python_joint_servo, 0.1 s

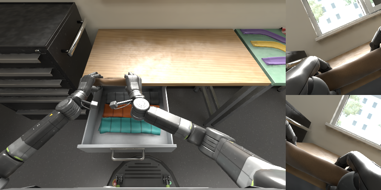R joints 35 10 -66 93 -40 -55 87, 535 87 791, 61 30 -73, 76 0 64, 21, tips 15 31 123, 21 66 125, 4 67 125, -13 64 122, -28 66 110. L joints 12 46 -31 107 -22 -21 81, 535 224 792, 61 -31 -73, -77 0 -64, 19, tips 15 -31 123, 21 -65 125, 4 -66 124, -12 -62 122, -28 -64 110. Torso joints 246. Base. Head 0 52. Camera 106 2 1322, 55 0 -84, 0 -100 0
right.servo_j([0.618, 0.169, -1.159, 1.615, -0.690, -0.953, 1.524])
right.gripper.move(0.021)
right.move_thumb(0.015, 0.031, 0.123)
right.move_index(0.021, 0.066, 0.125)
right.move_middle(0.004, 0.067, 0.125)
right.move_ring(-0.013, 0.064, 0.122)
right.move_little(-0.028, 0.066, 0.110)
left.servo_j([0.204, 0.807, -0.537, 1.870, -0.387, -0.359, 1.415])
left.gripper.move(0.019)
left.move_thumb(0.015, -0.031, 0.123)
left.move_index(0.021, -0.065, 0.125)
left.move_middle(0.004, -0.066, 0.124)
left.move_ring(-0.012, -0.062, 0.122)
left.move_little(-0.028, -0.064, 0.110)
torso.move(0.246)
base.move(0.000, 0.000, 0.000)
head.move(0.000, 0.907)

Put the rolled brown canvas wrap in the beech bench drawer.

right.servo_j([0.620, 0.169, -1.158, 1.616, -0.686, -0.955, 1.521])
right.gripper.move(0.006)
right.move_thumb(0.015, 0.036, 0.122)
right.move_index(0.020, 0.064, 0.125)
right.move_middle(0.004, 0.066, 0.124)
right.move_ring(-0.013, 0.063, 0.122)
right.move_little(-0.028, 0.065, 0.110)
left.servo_j([0.204, 0.808, -0.538, 1.874, -0.385, -0.362, 1.415])
left.gripper.move(0.004)
left.move_thumb(0.015, -0.035, 0.122)
left.move_index(0.021, -0.063, 0.124)
left.move_ring(-0.012, -0.063, 0.122)
left.move_little(-0.028, -0.065, 0.110)
head.move(-0.002, 0.906)
